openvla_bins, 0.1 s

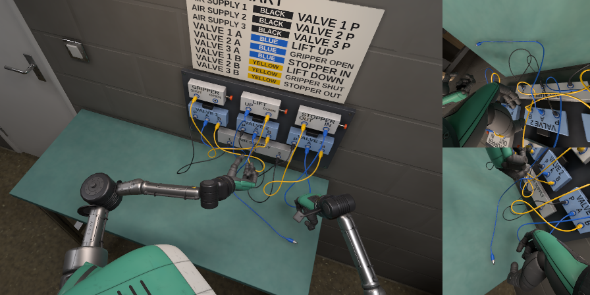R 267 235 999, 5 75 66, -30 -62 73, 12, tips 17 28 107, 17 66 108, 6 43 74, -10 41 66, -21 39 59. L 80 49 1023, 34 -76 55, -56 -64 -53, 29, tips 15 -25 124, 23 -69 125, 6 -68 125, -10 -40 66, -21 -39 60. Base. Camera 1104, -1 -59 -80

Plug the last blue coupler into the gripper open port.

128 134 134 131 136 139 32 128 128 128 128 128 128 128 128 128 128 128 128 128 128 128 128 128 128 128 128 128 77 128 128 128 128 128 128 128 128 128 128 128 128 128 128 128 128 128 128
